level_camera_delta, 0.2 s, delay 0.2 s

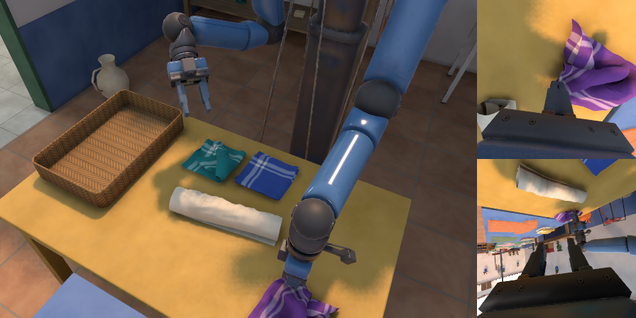R -92 551 692, 25 52 -81, 95 0 30, 43. L 138 765 357, -3 100 -5, -38 -6 -92, 2. Base. Camera 810, 1 72 69, 100 -2 0

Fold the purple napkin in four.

R500500501 L500433497490502505499 B500500500
